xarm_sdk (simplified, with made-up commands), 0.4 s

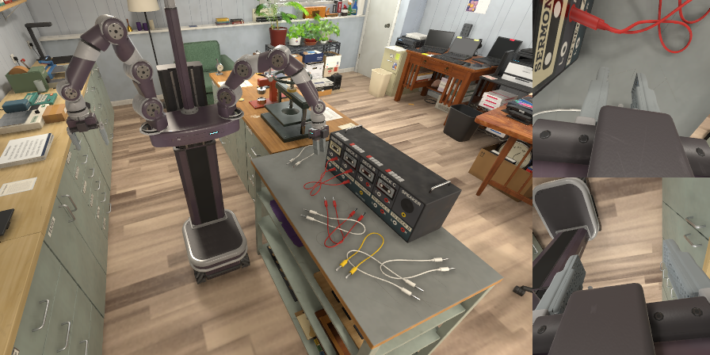R 149 -434 300, 0 0 -100, 0 -100 0, 94. L 365 543 147, 20 5 -98, 24 -97 0, 30. Base. Camera 1335 -154 889, -73 31 -62, 39 92 0
right.set_servo_cartesian([149.3, -434.5, 299.5, -180.0, 0.1, 0.0])
right.set_gripper_position(850)
left.set_servo_cartesian([365.2, 543.1, 147.1, 179.8, -12.1, 13.9])
left.set_gripper_position(268)
base.move(0.0, 0.0, 0.0)

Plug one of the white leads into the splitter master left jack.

right.set_servo_cartesian([149.3, -434.4, 299.5, -180.0, 0.1, 0.0])
left.set_servo_cartesian([315.7, 529.9, 147.3, 179.9, -12.3, -11.7])
base.move(0.0, -0.1, 0.0)
